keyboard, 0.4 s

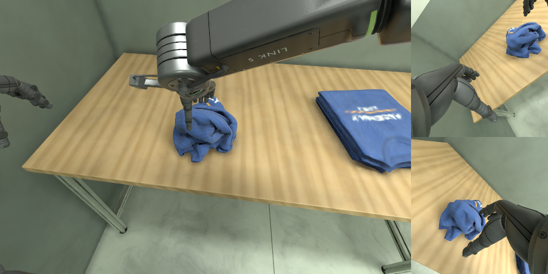R -28 302 344, 0 100 0, 15 0 99, 81, tips 13 -7 104, 18 87 105, 3 88 105, -10 88 102, -24 86 86. L -321 244 251, 0 100 0, -15 0 -99, 81, tips 13 10 103, 18 -89 104, 3 -89 105, -11 -90 102, -24 -88 86. Base. Head 9 49. Camera 521, 0 75 66, 100 0 0

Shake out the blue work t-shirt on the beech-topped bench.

R> a1 f58 w3 x10 thumb 0 4 0 index 0 -5 1 middle 0 -5 0 ring 0 -6 0 little 0 -3 2
